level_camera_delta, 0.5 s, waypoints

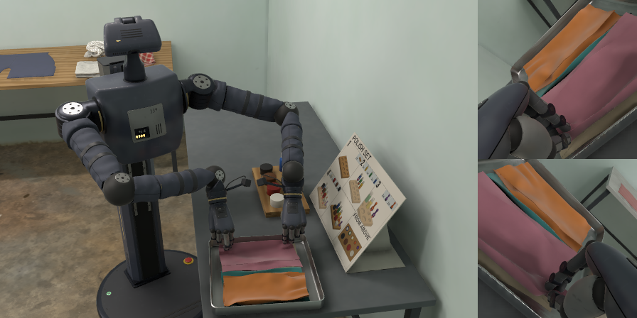R -49 1031 1224, 0 100 -1, 23 -1 -97, 0, tips 13 39 122, 23 50 126, 6 56 123, -10 43 56, -22 42 51. L 145 1030 1241, 0 100 -1, 5 1 100, 0, tips 17 -35 124, 23 -48 125, 5 -43 124, -10 -43 56, -22 -41 51. Base. Camera 1070, -1 50 86, 100 1 0

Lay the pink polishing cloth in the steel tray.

R500499501500500500517t502491502i501513499m500508502r500497508l500498506 L500499502500500500516t498505500i500485501m502479502r500502508l500502506
